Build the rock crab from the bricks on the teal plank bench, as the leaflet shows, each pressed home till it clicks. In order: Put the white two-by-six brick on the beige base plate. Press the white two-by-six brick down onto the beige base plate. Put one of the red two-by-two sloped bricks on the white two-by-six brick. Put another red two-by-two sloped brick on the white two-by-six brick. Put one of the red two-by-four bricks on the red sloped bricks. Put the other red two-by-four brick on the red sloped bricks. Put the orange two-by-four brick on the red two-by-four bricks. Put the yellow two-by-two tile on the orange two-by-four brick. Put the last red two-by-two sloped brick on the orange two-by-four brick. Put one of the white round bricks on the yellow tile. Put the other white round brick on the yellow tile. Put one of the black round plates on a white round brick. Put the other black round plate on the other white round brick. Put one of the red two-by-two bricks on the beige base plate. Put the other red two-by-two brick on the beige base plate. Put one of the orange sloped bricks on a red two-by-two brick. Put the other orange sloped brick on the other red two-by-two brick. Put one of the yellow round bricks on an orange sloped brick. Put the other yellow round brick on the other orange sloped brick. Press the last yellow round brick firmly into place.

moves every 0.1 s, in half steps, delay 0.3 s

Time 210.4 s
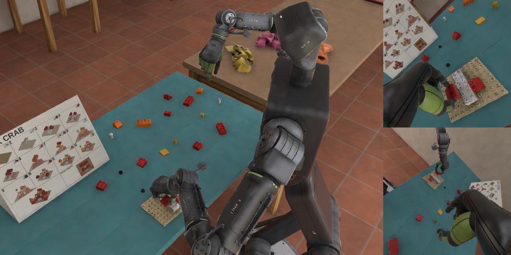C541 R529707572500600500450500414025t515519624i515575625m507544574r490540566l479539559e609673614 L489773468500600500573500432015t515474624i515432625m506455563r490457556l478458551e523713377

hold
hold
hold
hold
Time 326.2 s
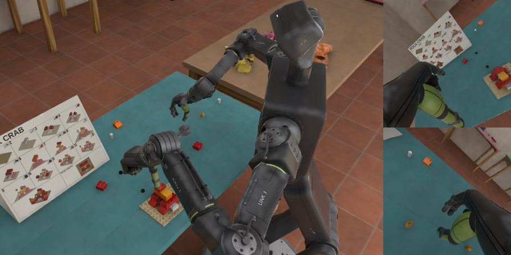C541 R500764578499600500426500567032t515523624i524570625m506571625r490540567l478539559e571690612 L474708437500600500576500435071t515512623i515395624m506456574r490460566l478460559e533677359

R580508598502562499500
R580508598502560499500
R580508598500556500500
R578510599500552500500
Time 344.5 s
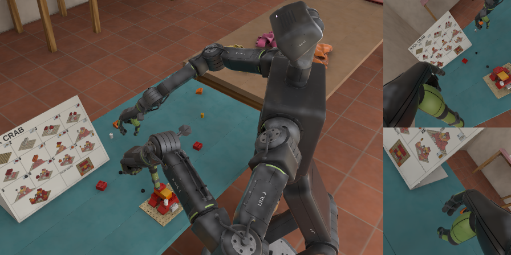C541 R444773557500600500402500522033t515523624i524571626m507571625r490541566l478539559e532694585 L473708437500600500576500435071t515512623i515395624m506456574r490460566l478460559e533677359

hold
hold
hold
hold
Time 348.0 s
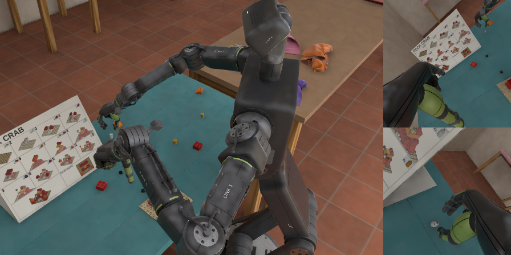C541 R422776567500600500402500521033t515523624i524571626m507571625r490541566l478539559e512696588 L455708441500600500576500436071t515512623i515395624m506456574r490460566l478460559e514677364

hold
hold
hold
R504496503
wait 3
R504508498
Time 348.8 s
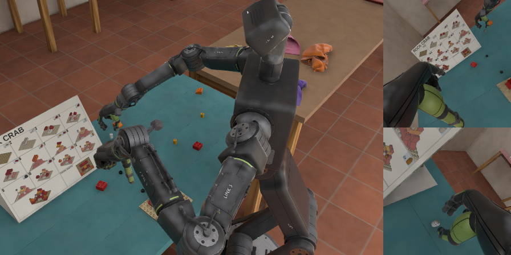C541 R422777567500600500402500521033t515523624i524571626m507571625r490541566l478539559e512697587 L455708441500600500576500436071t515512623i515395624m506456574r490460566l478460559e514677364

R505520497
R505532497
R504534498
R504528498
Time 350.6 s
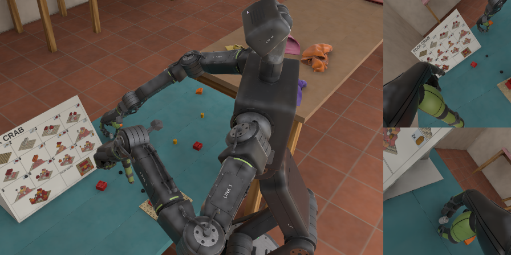C541 R423786566500600501402500521022t515527624i524564626m506565625r490541566l478539559e511702583 L455708441500600500576500436071t515512623i515395624m506456574r490460566l478460559e514677364

Rt500504500i500494500m500495500
Rt499500500m500499500
Rt500506498i499497498m500497498r500500499
Rt501513496i498495497m499495497r500500497l501500497
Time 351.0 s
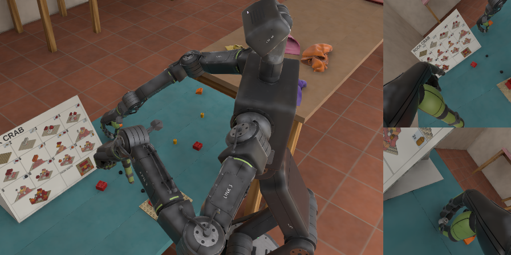C541 R423786566500600501402500521010t515531624i524556626m507558626r490541566l478539559e511702583 L455708441500600500576500436071t515512623i515395624m506456574r490460566l478460559e514677364

Rt502516495i498495497m499494497
Rt501511497i499496499m499495498r500500497
Ri499495498m500494497r500500497l501500498
Rl500500498
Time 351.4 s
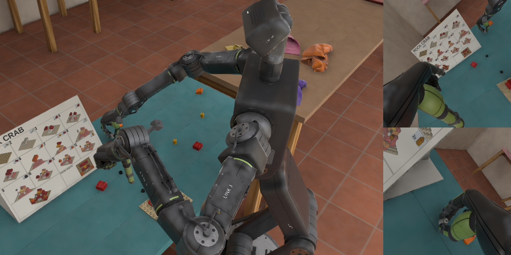C541 R423786566501600501402500521008t515532624i524554625m506557625r490541565l479539559e511702583 L455708441500600500576500436071t515512623i515395624m506456574r490460566l478460559e514677364

Rt501510497r500500497l500500498
Rr500500497l500500498
hold
Rr500501497l500501498
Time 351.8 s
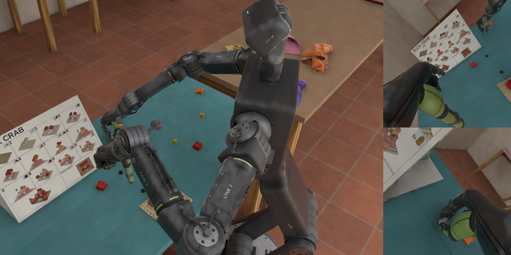C541 R423786566501600501402500521007t515533624i524553625m506557625r490540561l479540555e511702583 L455708441500600500576500436071t515512623i515395624m506456574r490460566l478460559e514677364

hold
hold
Rr500501499l500501499
hold
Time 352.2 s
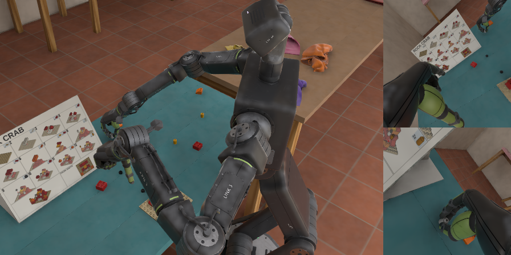C541 R423786566501600501402500521007t515533624i524553625m506557625r490541557l478541552e511702583 L455708441500600500576500436071t515512623i515395624m506456574r490460566l478460559e514677364

R510494493500498500500
R521490480500492500500r499501499l500501499
R538484460500484500500
R553480441500474500500
R567474425500464500500t500511497
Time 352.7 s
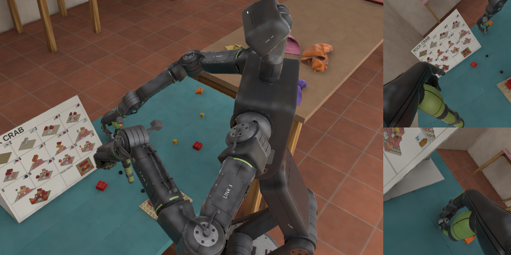C541 R424785565501600501402500520007t515533624i524553625m506557625r490542557l478541552e512702584 L455708441500600500576500436071t515512623i515395624m506456574r490460566l478460559e514677364

R577470413500454500500t501513496m500493497
R580468407500448500500t501515495i498494498m500492497
R582470406499444498500t501516495i498493498m499491496
R580470407499440498500
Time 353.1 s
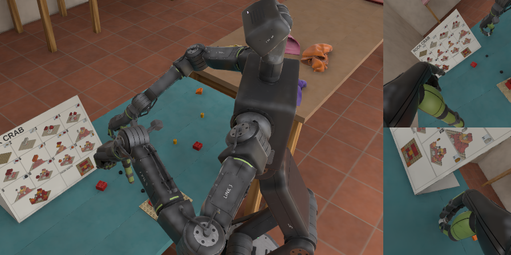C541 R436781551500600501400500498007t515533624i524553625m506557625r489543556l478542551e516699591 L455708441500600500576500436071t515512623i515395624m506456574r490460566l478460559e514677364

R582470406499438498500t501515495
R582468406499436498500
R582468406499436498500
R579468405499436498500
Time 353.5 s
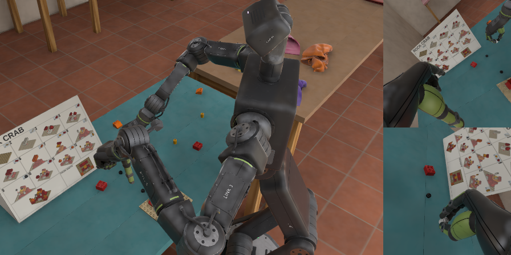C541 R455774528499600501413500451006t515534624i524554626m506557625r489543556l478542551e517692595 L455708441500600500576500436071t515512623i515395624m506456574r490460566l478460559e514677364

R579468405499436498500
R580468407499440498500e452446442
R582470406499442498500e452446433
R582472406500446500500e454454425
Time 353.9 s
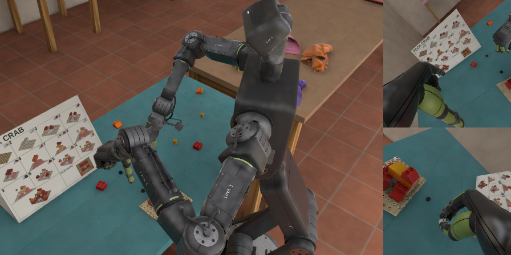C541 R470768509499600501441501420006t515534624i524554626m506557625r489543556l478542551e512685592 L455708441500600500576500436071t515512623i515395624m506456574r490460566l478460559e514677364

R581476409500452500500
R572488418500460500500t500511497i499494498m500493497
R560504433500470500500t500510497i499495498
R541520458499482498500
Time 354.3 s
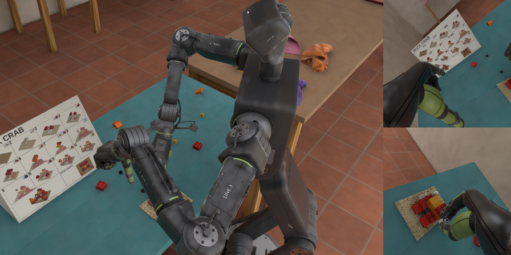C541 R487762488499600501479501402006t515534624i524554626m506557625r489543556l478542551e502675579 L455708441500600500576499436071t515512623i515395624m506456574r490460566l478460559e514677364

R517532485499492498500
R504526500t500512496
hold
R501500502
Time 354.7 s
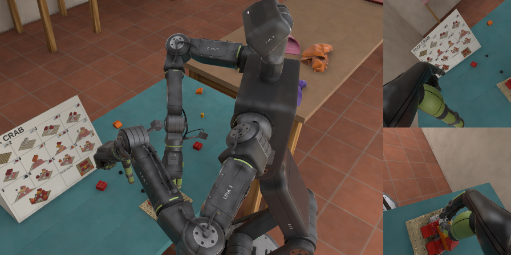C541 R498765476499600501499501400007t515534624i524553625m506557625r489543556l478542551e497676564 L455708441500600500576500436071t515512623i515395624m506456574r490460566l478460559e513677364

hold
hold
hold
hold
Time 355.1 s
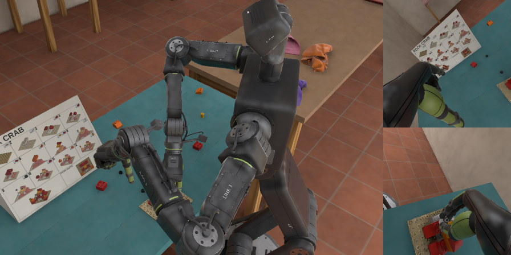C541 R498767476499600501499501400006t515534624i524553625m506557625r489543556l478542551e497677564 L455708441500600500576500436071t515512623i515395624m506456574r490460566l478460559e514677364

hold
R505504506497500504500
R507510510494500505500
R505518509493500504500
R503522505
R501520502
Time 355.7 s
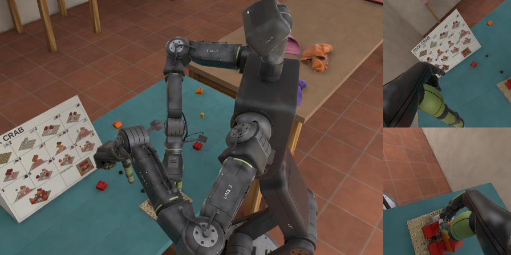C541 R498767476499600500499500400006t515534624i524553625m506557625r489543556l478542551e497679565 L455708441500600500576500436071t515512623i515395624m506456574r490460566l478460559e514677364

R502514499
R502508499
R502506499498500501500
R500504500
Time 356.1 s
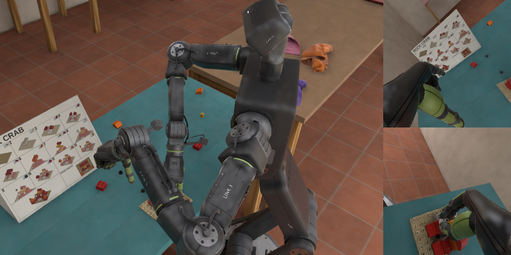C541 R498772477497600497499497400006t515534624i524553625m506557625r489543556l478542551e499684567 L455708441500600500576500436071t515512623i515395624m506456574r490460566l478460559e514677364

R500504500
hold
Rt500512496i498494498m500492496
Rt500514495i498494497m500491495
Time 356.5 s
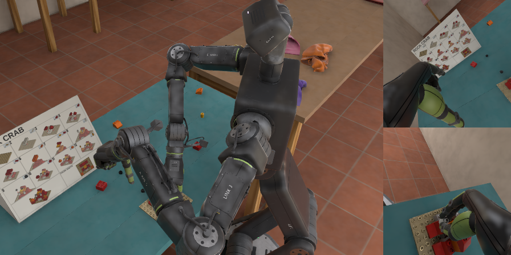C541 R498774477497600496499496400006t515534624i524553625m506557625r489543556l478542551e499686567 L455708441500600500576500436071t515512623i515395624m506456574r490460566l478460559e514677364

Rt500515495i498493497
hold
R501500502
hold
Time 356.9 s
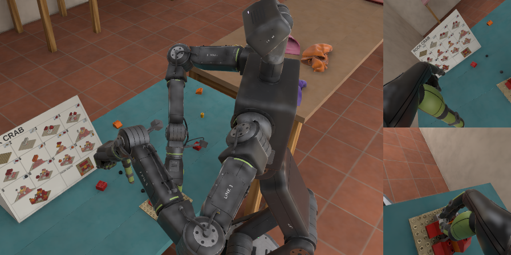C541 R498774476497600496499496400006t515534624i523553625m506557625r489543556l478542551e499686567 L455708441500600500576500436071t515512623i515395624m506456574r490460566l478460559e514677364

R499500503
hold
hold
hold
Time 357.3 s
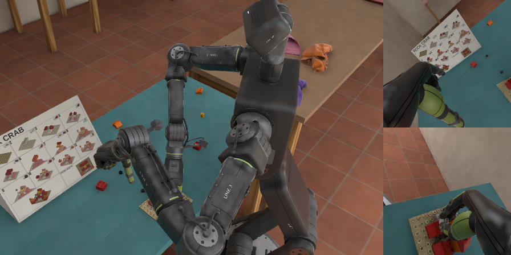C541 R498774476497600496499496400006t515534624i523553625m506557625r489543556l478542551e499686567 L455708441500600500576500436071t515512623i515395624m506456574r490460566l478460559e514677364

hold
R501502502
R501506502
R501508502
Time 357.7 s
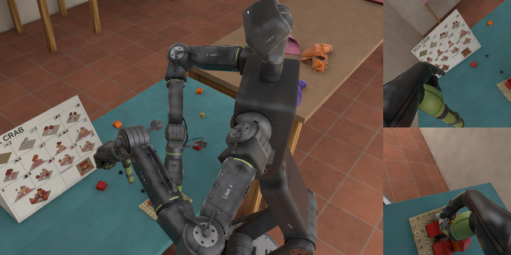C541 R497774477497600497499496400006t515534624i523553625m506557625r489543556l478542551e499686566 L455708441500600500576500436071t515512623i515395624m506456574r490460566l478460559e514677364

R502508504
R502506504
hold
R502506504
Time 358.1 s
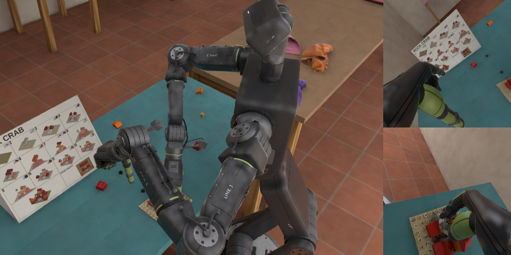C541 R497775477497600496499496400006t515534624i523553625m506557625r489543556l478542551e499686566 L455708441500600500576500436071t515512623i515395624m506456574r490460566l478460559e514677364

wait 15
Rt502515495i499494498
hold
hold
hold
hold
hold
hold
hold
hold
hold
hold
hold
R503498501t501508498i499497499m500495498
Rt500501500i500499500m500499500
Rt500498500i500502500m500502500
R503498501t500496500i500504500m500504500
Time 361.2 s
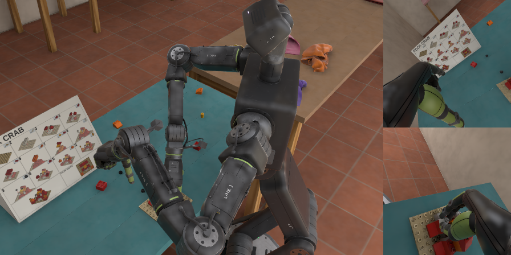C541 R497775477497600496499496400006t515534624i524553625m506557625r489543556l478542551e499686566 L455708441500600500576500436071t515512623i515395624m506456574r490460566l478460559e514677364

Rt500493500i501513500m500508500r500499502l500499501
R503494501t500492500i500514499m500508500r500500504l500499502
R503486501t500497500i499509500m500505500r500499503l501498505
R503478501i499503500r500499506l501499503
R503478501l501498505
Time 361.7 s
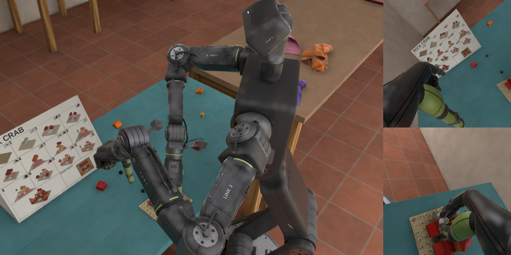C541 R497775477497600497499497400015t515530624i524558625m506562625r489542556l478542551e499686566 L455708441500600500576500436071t515512623i515395624m506456574r490460566l478460559e514677364

R503480501i500499500r500500503
Rr500500502l501499504
R503494501r500500502
hold
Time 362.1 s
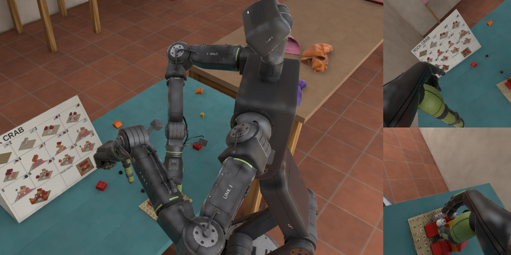C541 R497771477497600497499496400026t515526624i524567625m506567625r490541563l478540556e498684567 L455708441500600500576500436071t515512623i515395624m506456574r490460566l478460559e514677364

hold
Rr500499501
hold
hold
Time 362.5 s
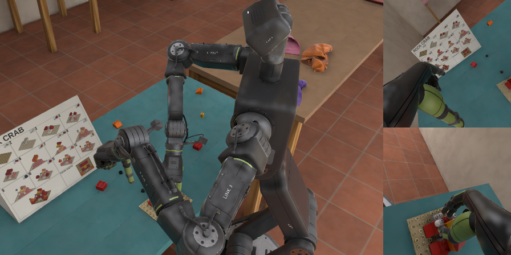C541 R497770476497600497499497400025t515527624i524567625m506567625r490540566l479539560e498683567 L455708441500600500576500436071t515512623i515395624m506456574r490460566l478460559e514677364

R503500501
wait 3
Rt500500501i500501501
Rt500494502i499508502m500494496
Rt500482502i497521502m499483483
Rt500470500i495531499m499476464
Rt500468498i495530497m500483460
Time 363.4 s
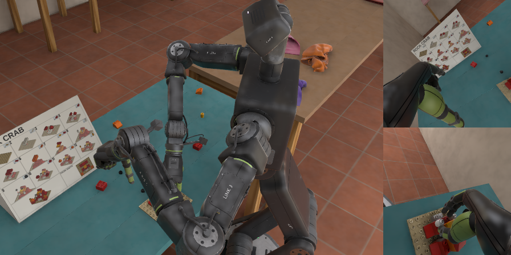C541 R497770476497600497499496400027t515525625i524569626m506566624r490540566l479539560e498683567 L455708441500600500576500436071t515512623i515395624m506456574r490460566l478460559e514677364

Rt500478497i494519496m501496471
Rm501499487
Rm500500494
Rm500500496
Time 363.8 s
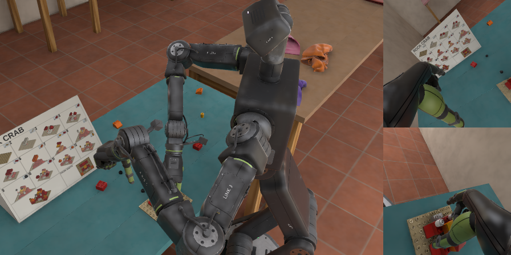C541 R497770476497600497499496400063t515494625i518602625m505542585r490540566l479539560e498683567 L455708441500600500576500436071t515512623i515395624m506456574r490460566l478460559e514677364

hold
hold
hold
hold
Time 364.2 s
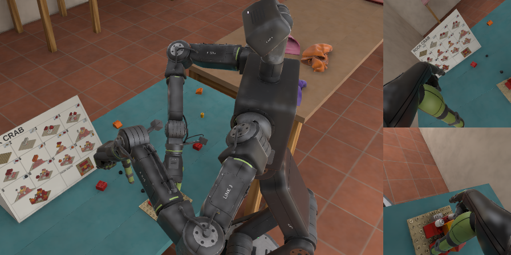C541 R497770476497600497499496400071t515488623i515606624m506544574r490540566l479539560e498683567 L455708441500600500576500436071t515512623i515395624m506456574r490460566l478460559e514677364

hold
R491494509500506500500t500511501i500484500
R474488520500516500500i500483499
R454480533500530500500t500513500i500485495
R438474546500544500500t500509496i501486483
R426470552500560500500t500511490i501488485
R418470556500570500500t501512483i501490489
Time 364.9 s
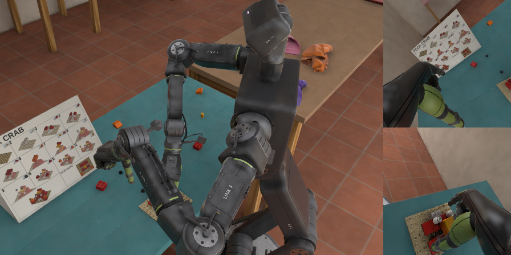C541 R494769478497600497493497400056t515497624i515592624m506544574r490540566l479539560e499683570 L455708441500600500576500436071t515512623i515395624m506456574r490460566l478460559e514677364

R418470556500574500500t501510486i501490498
R423470551500576500500t501511491i501495500
R426470549499576498500t501510497i501495500
R426472549501574497500t500502499i500497499
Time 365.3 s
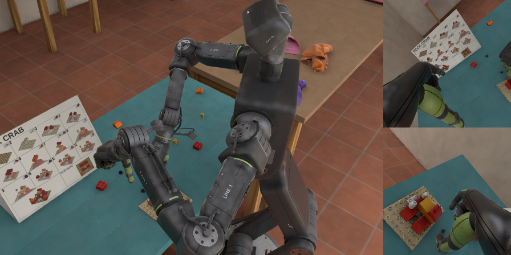C541 R478763489497600498453497412033t516511615i516576608m506544574r490540566l479539560e506688582 L455708441500600500576500436071t515512623i515395624m506456574r490460566l478460559e514677364

R426476549502574499500t500501499i501494498m500500498r500500498l500500498
R426484549500576500500t500501500i500499500m500499500r501500500l500501500
R425500550500576500500i500501501l500500501
R428522548500574500500t500501500i500501501m500500501r500500501l500500501
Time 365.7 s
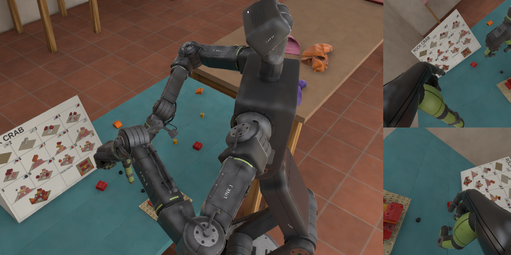C541 R461758500498600500413498452019t517523606i517569608m506544574r490540566l479539560e509693584 L455708441500600500576500436071t515512623i515395624m506456574r490460566l478460559e514677364

R445556537500572500500t500503499i500496499m500500498r499500499l500500499
R463584524500570500500t501502500i500501500m500501500r499500500l501500500
R483594511500560500500t500502500l501500500
R496588502500548500500r500500501l500500501
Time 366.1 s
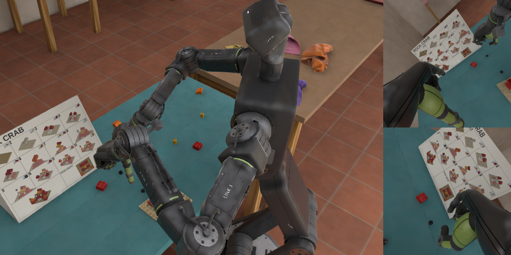C541 R445758511500600500400500507017t517523606i517568608m506543574r491540566l479539560e506696578 L455708441500600500576500436071t515512623i515395624m506456574r490460566l478460559e514677364

R504568498500528500500
R504544498e500514473
R504520500501500502500e496498488
R503504501e499498494
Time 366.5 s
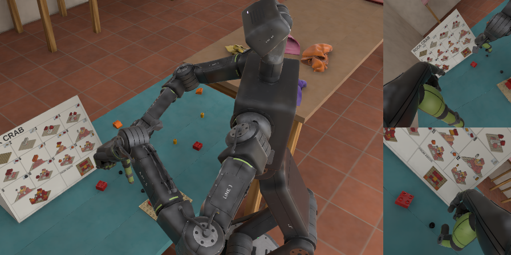C541 R439777515501600499414501550015t517526606i517568608m506544574r490540566l479539560e505708564 L455708441500600500576500436071t515512623i515395624m506456574r490460566l478460559e514677364

hold
hold
hold
hold
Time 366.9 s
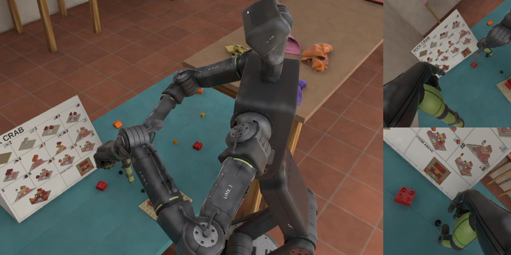C541 R440783515500600500416500554015t517526606i517569608m506544574r490540566l478539560e505709560 L455708441500600500576500436071t515512623i515395624m506456574r490460566l478460559e514677364

R504510500
R507522501
R507532501
R504536500
R503532501
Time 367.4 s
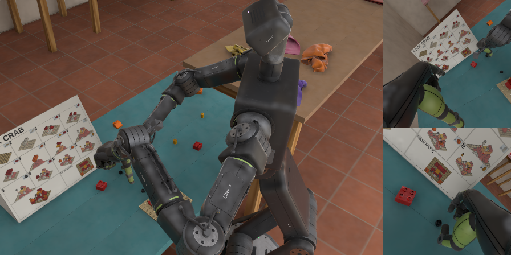C541 R440784514500600500416500553015t517526606i517569608m506544574r490540566l478539560e505710560 L455708441500600500576500436071t515512623i515395624m506456574r490460566l478460559e514677364

R503520501
R503508501e496498493
hold
hold
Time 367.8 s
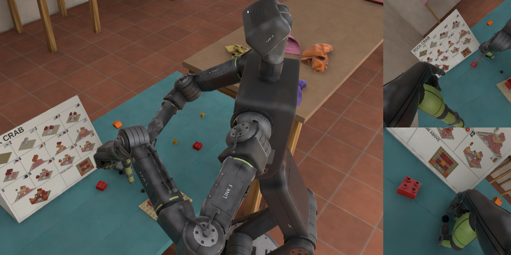C541 R440792514500600500416500554015t517526606i517569608m506544574r490540566l478539560e507713557 L455708441500600500576500436071t515512623i515395624m506456574r490460566l478460559e514677364

Rt500499501i499500501
hold
hold
Rt501499501
Rt501504500i500496501
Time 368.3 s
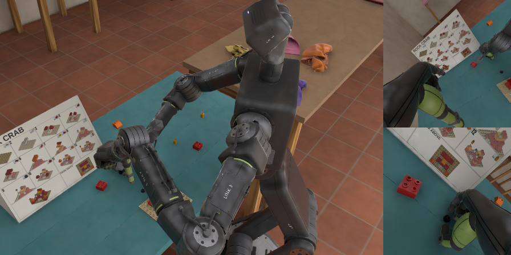C541 R440793514500600500416500554015t517526606i517568607m506544574r490540566l478539560e506713557 L455708441500600500576500436071t515512623i515395624m506456574r490460566l478460559e514677364

R504498500
R505496502t501504500i501496500
Rt500503500i500495500
Ri501495500
Rt500501500i500495500
Rt500496500i501495500
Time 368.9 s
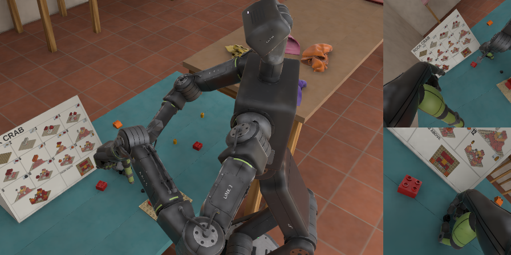C541 R441793514500600500415500553009t518530606i518564608m506544574r490540566l478539560e506712557 L455708441500600500576500436071t515512623i515395624m506456574r490460566l478460559e514677364

Ri500495500
Ri501495500
Ri501495500
Ri501495500
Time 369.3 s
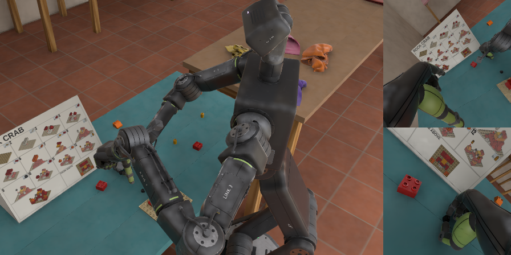C541 R441792514500600500415500553008t517528606i518558608m506544574r490540566l478539560e506712557 L455708441500600500576500436071t515512623i515395624m506456574r490460566l478460559e514677364

Rt500501500i500499500
Rt500504499i500498498m500500499r500500498l501500498
Rt500506498i500497497m500500497r500500497l501500497
hold
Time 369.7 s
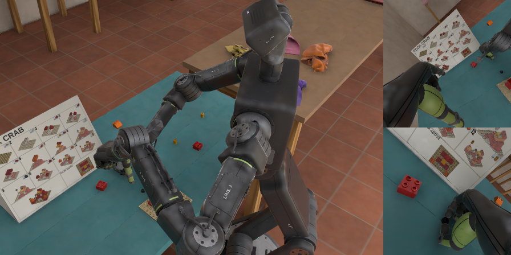C541 R441792514500600500415500553007t517527606i519554608m506544574r490540566l478539560e506712557 L455708441500600500576500436071t515512623i515395624m506456574r490460566l478460559e514677364

R501498502t501504498i501494497m500500497r500500497l501500497
Ri501494497m500500497r500500497
Rt500503498m500500497l501500498
Rm500500497r500500497l500500498
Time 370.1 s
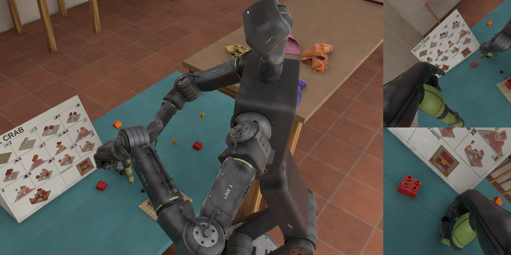C541 R441792514500600500415500553005t517530606i519556608m506544571r490540564l479539557e506712557 L455708441500600500576500436071t515512623i515395624m506456574r490460566l478460559e514677364

hold
Rm500500497r500501497l500500498
hold
Rm500500497r500501498l500501498
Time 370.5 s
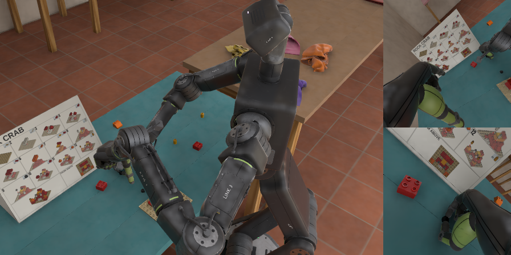C541 R441792514500600500415500553005t518531607i518556608m506544568r490540560l479539554e506712557 L455708441500600500576500436071t515512623i515395624m506456574r490460566l478460559e514677364

hold
hold
Rm500501498r500501499l500501499
hold
hold
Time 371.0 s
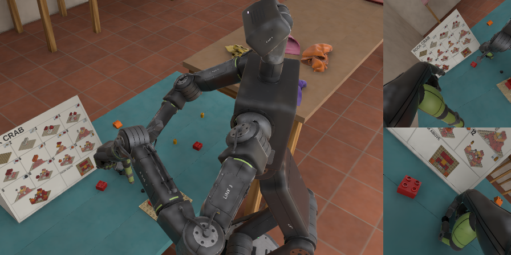C541 R441792514500600500415500553005t518531607i518556608m506544564r490541557l478540552e506712557 L455708441500600500576500436071t515512623i515395624m506456574r490460566l478460559e514677364

Rr499502499l500501499
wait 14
Rt498502498
hold
hold
hold
hold
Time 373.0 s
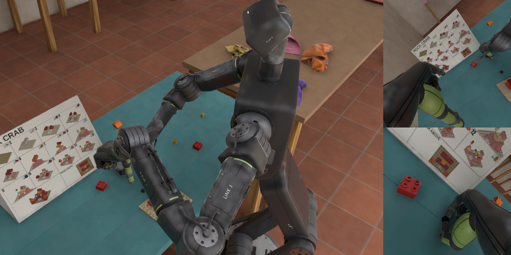C541 R440792514500600500415500553005t517530607i518556608m506545562r490543556l478542551e506712557 L455708441500600500576500436071t515512623i515395624m506456574r490460566l478460559e514677364

R504486500
R506468499500502500500
R506444499500516500500
R508428498500532500500
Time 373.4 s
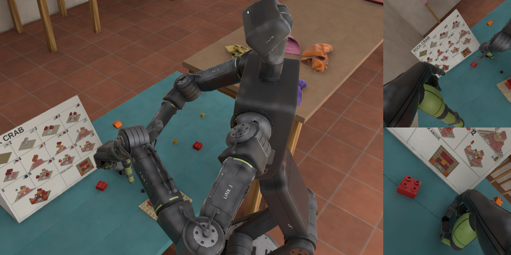C541 R441792514500600500416500553005t517530606i518556608m506545562r490543556l478542551e506712557 L455708441500600500576500436071t515512623i515395624m506456574r490460566l478460559e514677364

R519424493500552500500
R533432485500568500500e484482456
R547446478500574500500e485484445
R555462476500574500500
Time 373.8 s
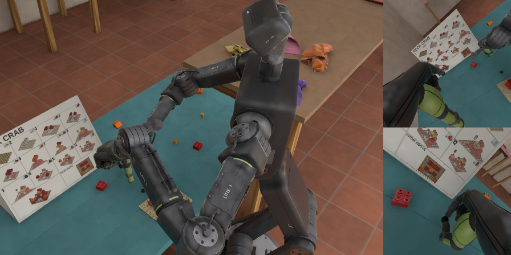C541 R443778514500600500430500572005t516530606i519556608m506545562r490543556l478542551e503707557 L455708441500600500576500436071t515512623i515395624m506456574r490460566l478460559e514677364

R554476479502568499500e497502445
R552488480502566499500e497498447
R553492477500568500500e497494450
R554492474499572498500e496488453
